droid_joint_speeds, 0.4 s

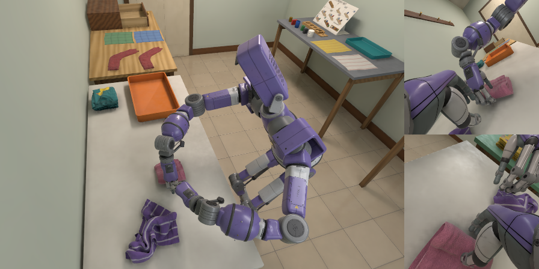R joints 110 13 -83 67 89 -74 -40, 563 17 35, 1 -31 -95, -2 95 -31, 48, tips 15 16 124, 21 78 125, 4 78 126, -12 79 122. L joints 81 60 -52 99 118 -43 -54, 545 152 107, 19 -42 -89, -37 80 -46, 30, tips 15 -24 125, 21 -69 126, 4 -70 125, -12 -69 122. Torso joints 345. Base. Camera 657 694 1034, -23 -66 -71, -96 28 5

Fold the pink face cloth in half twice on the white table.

[-0.03, -0.01, -0.01, -0.02, -0.02, 0.03, -0.02, 0.50, 0.000, 0.000, 0.000, 0.000, 0.000, 0.000, 0.000, 0.000, 0.000, 0.000, 0.000, 0.000, 0.00, 0.00, 0.00, 0.00, 0.00, 0.00, 0.00, 0.69, 0.000, 0.000, 0.000, 0.000, 0.000, 0.000, 0.000, 0.000, 0.000, 0.000, 0.000, 0.000, 0.000, 0.000, 0.000, 0.000]
